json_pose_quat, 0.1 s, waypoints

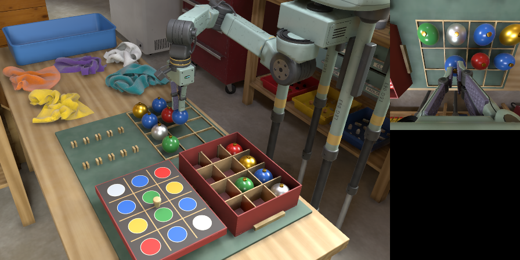R 571 -129 119, 0 0 -100, 1 -100 0, 8. Base. Camera 1076 776 751, -43 -69 -58, -86 52 2
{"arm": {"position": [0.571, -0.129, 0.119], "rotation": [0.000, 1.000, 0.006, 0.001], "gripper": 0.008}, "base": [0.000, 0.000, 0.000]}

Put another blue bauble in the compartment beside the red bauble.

{"arm": {"position": [0.570, -0.084, 0.169], "rotation": [0.003, 1.000, 0.006, 0.001], "gripper": 0.006}, "base": [0.000, 0.000, 0.001]}
